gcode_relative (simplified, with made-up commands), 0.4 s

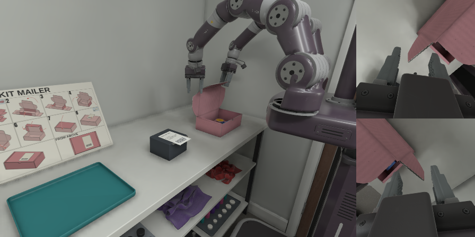R 500 -296 226, 11 21 -97, 80 -60 -4, 52. L 521 5 224, 8 -23 -97, -87 -49 4, 52. Base. Camera -2 849 423, 56 -76 -34, -80 -60 4

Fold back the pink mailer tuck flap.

T1 G91 G1 X-0.4 Y0.2 Z-34.7 A0.1 B0.1 C0.0 S49.3
T2 G91 G1 X-1.5 Y-3.8 Z-34.3
